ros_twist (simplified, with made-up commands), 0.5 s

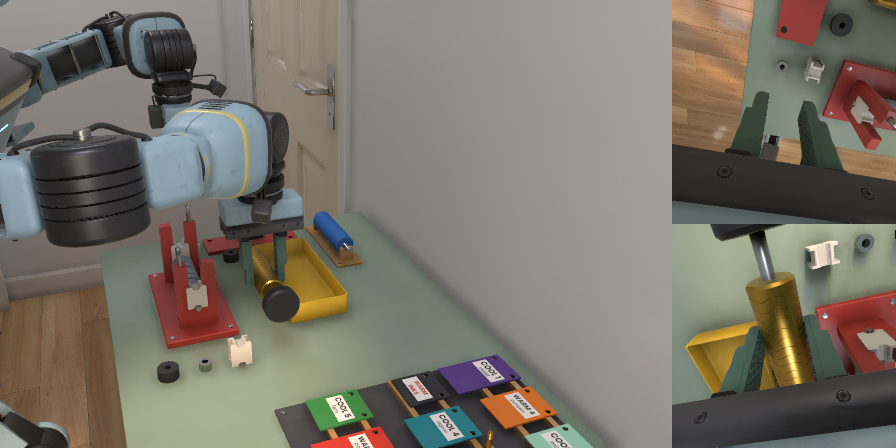R 545 -65 909, 1 -4 -100, -96 -26 0, 35. L 395 254 973, 0 0 -100, 26 -96 0, 28. Base. Camera 564 -938 1381, 9 91 -41, 100 -10 0

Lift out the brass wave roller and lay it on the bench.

right_twist: {linear: {x: 0.019, y: -0.016, z: -0.152}, angular: {x: -0.01, y: -0.01, z: 0.00}}
right_gripper: {position: 0.024}
left_twist: {linear: {x: 0.000, y: 0.000, z: 0.000}, angular: {x: 0.00, y: 0.00, z: 0.00}}
left_gripper: {position: 0.028}
cmd_vel: {linear: {x: 0.000, y: 0.000}, angular: {z: 0.000}}
